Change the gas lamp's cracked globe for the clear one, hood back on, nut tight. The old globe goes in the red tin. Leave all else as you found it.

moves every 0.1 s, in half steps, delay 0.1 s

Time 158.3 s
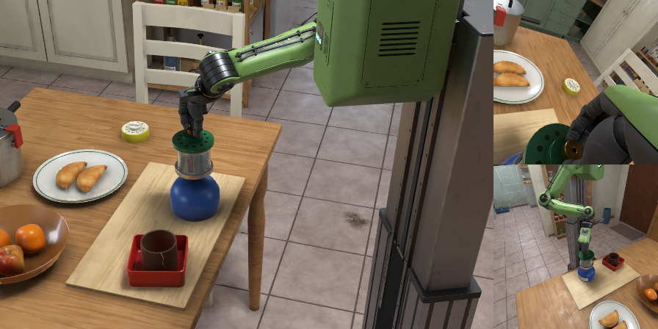C535 R471713592500600500468499595018t514531624i523564625m506564624r490542556e549656595

R499498504497592503500t504512497i499493498r500502499
R501498504500582508500
R501498504503564515500
R501500504503540513500t502506498i499496499m500497499
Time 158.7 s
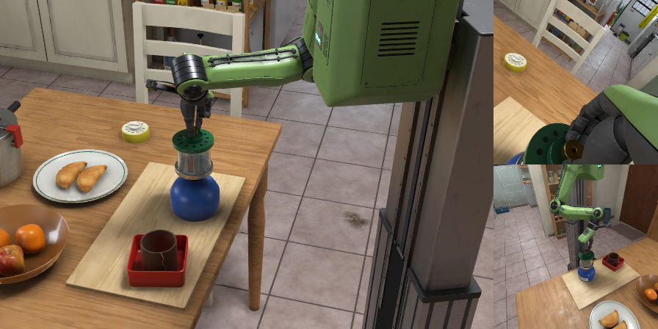C535 R471713592493600501525501597018t515531624i524564625m506564624r490544555e540664586

Rt499500500i501500500m500500501r500499500
Rt500499500i500501500m500502500
Rt500497500i500503500m500503500
Rt500497500i500504500m500504500
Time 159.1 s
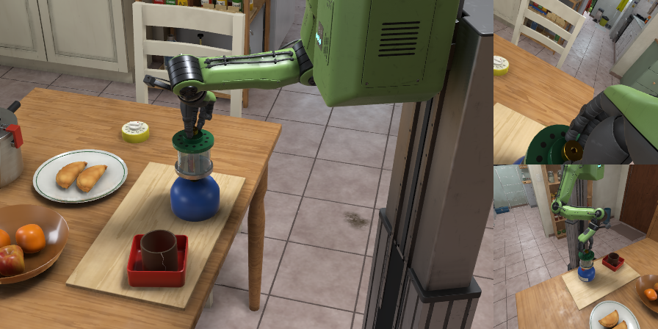C535 R471713592491600502532501595022t514528624i524566625m506566625r490543555e539665585

Rt501495500i500505500m500505500r500499503
Rm500503500r500499505
Rr500499505
R500498500499488496500r500499506
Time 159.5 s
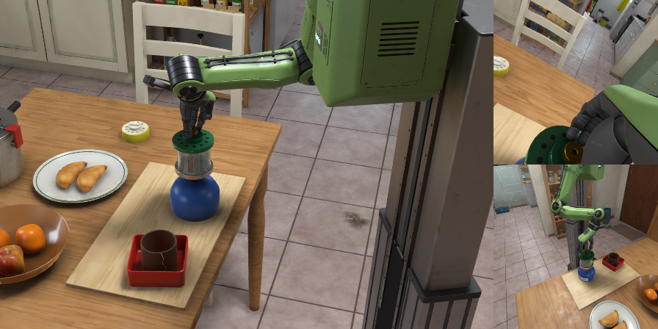C535 R471713592491600502532501595031t515524624i524571625m507570625r490541560e539664586

R498498500499466487500r500499505
R498500501499440485500r500499504
R500500502500414490500r500500503
R500500498503398495500
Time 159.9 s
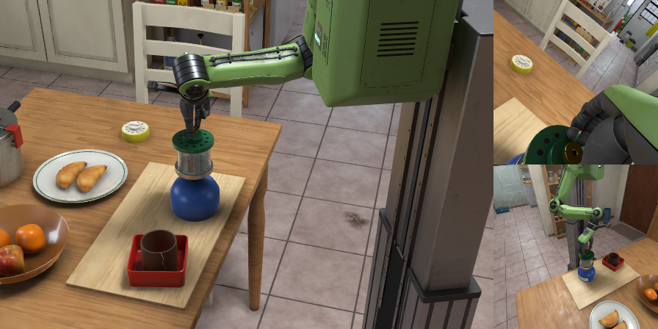C535 R471713593499600500491500600032t515524624i524571625m507570625r490540565e545660591

R503498497506392499500r500500501
R502500499507396504500
R502500500502402507500
R500500500495404503500
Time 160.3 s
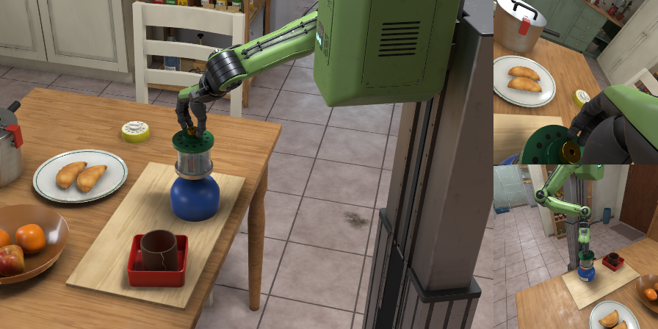C535 R472712593496600504425495566032t515524624i524571625m507570625r490540566e554640608

R500500498493400494500
R497502497497400487500
R495502497502396484500
R497500497503406488500t500502500i500498500
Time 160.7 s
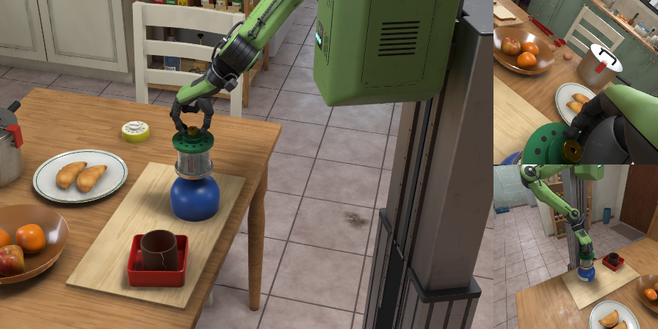C535 R471713593502600502400502496032t515524624i524571625m507570625r490540566e537610621

R499498498499426496500t501507499i499496499m500497499r500500498
R502496500496452501500t500504500i500495500m500496500r500499500
Rt500503500i500495500r500500501
Rt500497501m500497501r500500501
